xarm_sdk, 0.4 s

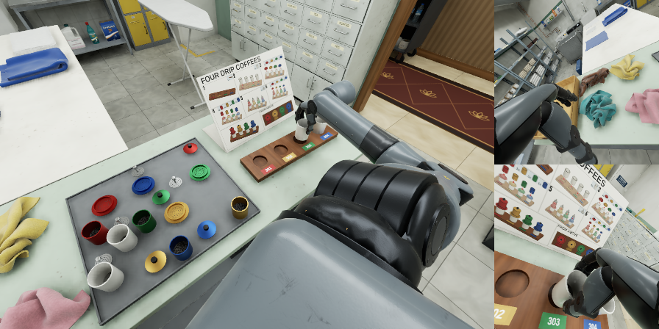R 330 -719 99, 0 1 -100, 83 -56 0, 50, tips 17 12 124, 26 78 125, 6 77 124, -13 42 57. L 430 465 364, 0 0 -100, -98 -19 0, 96, tips 17 13 122, 29 -106 123, 6 -107 125, -18 -107 121. Base. Head -52 50. Camera 97 -60 659, 39 -50 -77, -79 -62 0
right.set_servo_cartesian([330.2, -718.7, 98.7, -179.8, -0.3, 56.0])
right.set_gripper_position(439)
right.move_thumb(16.6, 11.9, 123.7)
right.move_index(26.4, 78.5, 124.7)
right.move_middle(5.6, 77.4, 124.4)
right.move_ring(-13.5, 42.2, 57.1)
left.set_servo_cartesian([429.5, 465.3, 363.8, 179.7, -0.2, -79.3])
left.set_gripper_position(850)
left.move_thumb(16.9, 12.7, 122.0)
left.move_index(29.1, -106.0, 123.5)
left.move_middle(5.6, -106.9, 124.6)
left.move_ring(-18.0, -107.0, 121.0)
base.move(0.0, 0.0, 0.0)
head.move(-51.9, 50.5)

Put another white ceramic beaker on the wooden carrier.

right.set_servo_cartesian([333.0, -717.6, 85.3, -179.8, -0.3, 56.0])
right.set_gripper_position(311)
right.move_thumb(17.6, 26.0, 122.6)
right.move_index(25.5, 71.4, 123.9)
right.move_middle(5.6, 70.4, 123.5)
right.move_ring(-13.2, 41.4, 57.5)
left.set_servo_cartesian([429.6, 465.6, 363.7, 179.7, -0.2, -79.3])
